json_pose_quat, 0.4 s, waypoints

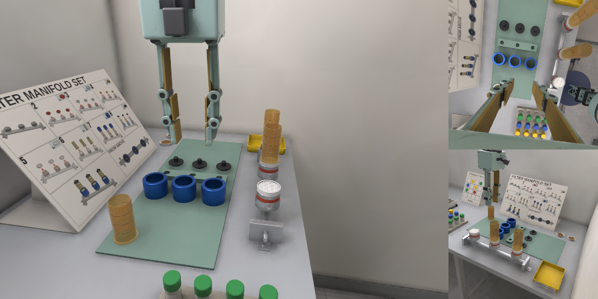R 708 -186 209, -2 -1 -100, -100 -1 2, 55. Camera 581 267 389, 13 -90 -43, -99 -15 2
{"arm": {"position": [0.708, -0.186, 0.209], "rotation": [0.012, 0.709, -0.705, -0.002], "gripper": 0.055}}

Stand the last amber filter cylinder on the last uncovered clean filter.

{"arm": {"position": [0.827, -0.095, 0.141], "rotation": [0.002, 0.710, -0.705, 0.000]}}
